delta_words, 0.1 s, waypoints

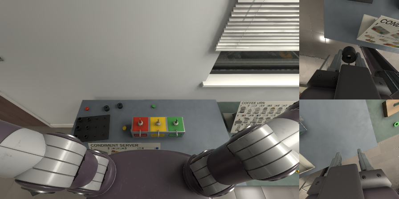R 438 750 165, 1 100 1, 96 0 -28, 52. L -396 659 85, 0 100 0, 100 0 4, 42. Base. Head 0 55. Camera 1734, 0 82 57, 100 0 0

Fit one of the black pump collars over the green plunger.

R right 0 L right 20 up 16 away 42 ccw 4 close 4 B500500500 E501500
